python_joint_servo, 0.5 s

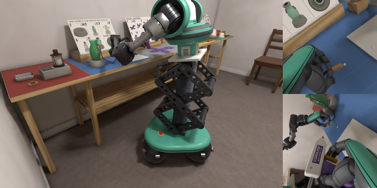R joints 31 45 -12 76 118 -103 20, 424 -247 889, -71 70 -4, 64 63 -45, 49, tips 15 15 124, 24 79 126, 7 79 126, -10 41 62, -21 39 56. L joints 54 32 -56 97 49 -58 25, 547 14 788, -8 -20 -98, -87 50 -3, 0, tips 17 -39 107, 19 -51 108, 7 -45 63, -10 -43 56, -22 -42 51. Torso joints 204. Base. Camera -222 1031 1151, 42 -77 -49, -88 -47 0
right.servo_j([0.550, 0.779, -0.205, 1.324, 2.068, -1.806, 0.349])
right.gripper.move(0.049)
right.move_thumb(0.015, 0.015, 0.124)
right.move_index(0.024, 0.079, 0.126)
right.move_middle(0.007, 0.079, 0.126)
right.move_ring(-0.010, 0.041, 0.062)
right.move_little(-0.021, 0.039, 0.056)
left.servo_j([0.939, 0.553, -0.974, 1.690, 0.847, -1.019, 0.442])
left.gripper.move(0.000)
left.move_thumb(0.017, -0.039, 0.107)
left.move_index(0.019, -0.051, 0.108)
left.move_middle(0.007, -0.045, 0.063)
left.move_ring(-0.010, -0.043, 0.056)
left.move_little(-0.022, -0.042, 0.051)
torso.move(0.204)
base.move(0.000, 0.000, 0.000)

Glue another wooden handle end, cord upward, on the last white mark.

right.servo_j([0.549, 0.780, -0.204, 1.325, 2.069, -1.806, 0.350])
right.gripper.move(0.034)
right.move_thumb(0.016, 0.021, 0.124)
right.move_index(0.023, 0.075, 0.126)
right.move_middle(0.007, 0.076, 0.125)
right.move_ring(-0.010, 0.041, 0.061)
right.move_little(-0.021, 0.039, 0.057)
left.servo_j([0.940, 0.535, -1.040, 1.678, 0.754, -1.034, 0.399])
left.move_thumb(0.021, -0.063, 0.089)
left.move_index(0.024, -0.030, 0.090)
left.move_ring(-0.010, -0.044, 0.056)
left.move_little(-0.021, -0.041, 0.051)
